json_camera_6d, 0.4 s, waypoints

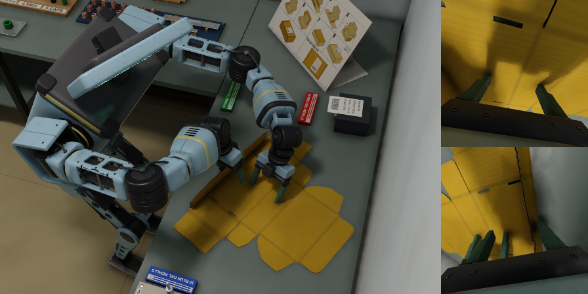R 37 85 1644, 26 66 71, -69 -39 61, 80. L 143 137 1660, -25 81 54, 74 52 -43, 89. Base. Camera 2229, -4 -60 -80
{"right": {"position": [0.037, 0.085, 1.644], "rotation": [-0.678, 0.645, -0.354, -0.689, -0.387, 0.613], "gripper": 0.080}, "left": {"position": [0.143, 0.137, 1.660], "rotation": [0.628, -0.284, 0.725, 0.736, 0.520, -0.433], "gripper": 0.089}, "base": [0.000, 0.000, 0.000]}

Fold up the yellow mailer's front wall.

{"right": {"position": [-0.005, 0.084, 1.664], "rotation": [-0.685, 0.598, -0.416, -0.716, -0.450, 0.534], "gripper": 0.080}, "left": {"position": [0.139, 0.070, 1.635], "rotation": [0.656, -0.353, 0.667, 0.736, 0.496, -0.462], "gripper": 0.090}, "base": [0.000, 0.000, 0.000]}
